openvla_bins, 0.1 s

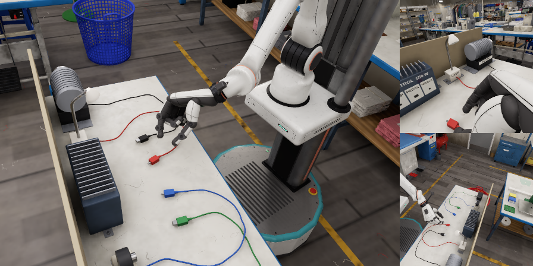R -97 11 1046, -42 90 9, -84 -43 33, 18, tips 21 39 176, 22 94 178, 9 62 105, -14 57 93, -30 55 85. Base. Camera 817, 9 -72 -69

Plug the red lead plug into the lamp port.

126 131 131 127 135 135 42 128 128 128 128 128 128 128 128 128 128 128 128 128 128 128 128 128 128
